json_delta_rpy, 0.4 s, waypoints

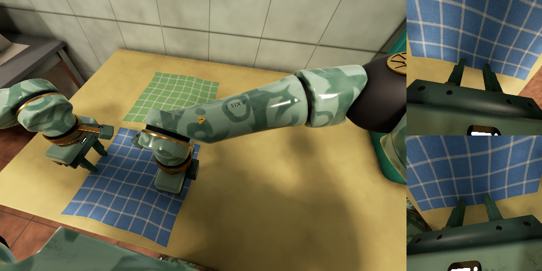R 330 115 808, -1 0 -100, 100 3 -1, 41. L 331 354 807, 0 0 -100, -100 -1 0, 39. Base. Head 15 55. Camera 188 19 1245, 55 15 -82, 26 -97 0

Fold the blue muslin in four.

{"right": {"position": {"x": 0.0, "y": -0.6, "z": -13.6}, "rotation": {"roll": 0.1, "pitch": -0.1, "yaw": -0.1}}, "left": {"position": {"x": -0.1, "y": -0.5, "z": -13.6}, "rotation": {"roll": 0.0, "pitch": -0.1, "yaw": 0.1}}, "base": {"forward": 0.0, "left": 0.1, "turn_left": 0.0}, "head": {"pan": -0.1, "tilt": -0.1}}
